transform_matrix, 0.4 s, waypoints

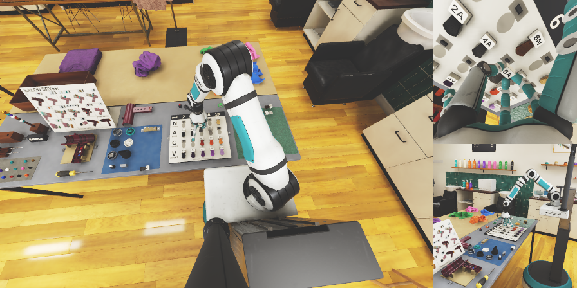R 529 238 874, -1 1 -100, -9 -100 -1, 22, tips 0 -16 148, 111 -36 130, 11 20 147, -10 17 146, -111 -36 130. Base. Camera 4 183 1687, 42 -4 -90, -10 -100 0
matrix: 0.996 -0.090 -0.011 0.529 -0.090 -0.996 0.007 0.238 -0.011 -0.006 -1.000 0.874; gripper: 0.022; thumb: 0.000 -0.016 0.148; index: 0.111 -0.036 0.130; middle: 0.011 0.020 0.147; ring: -0.010 0.017 0.146; little: -0.111 -0.036 0.130
base: 0.000 0.000 0.000

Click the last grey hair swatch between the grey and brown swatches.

matrix: 0.996 -0.090 -0.020 0.530 -0.090 -0.996 0.007 0.237 -0.021 -0.005 -1.000 0.847; gripper: 0.007; thumb: 0.000 0.008 0.135; index: 0.112 -0.037 0.129; middle: 0.002 0.001 0.135; ring: -0.002 0.001 0.137
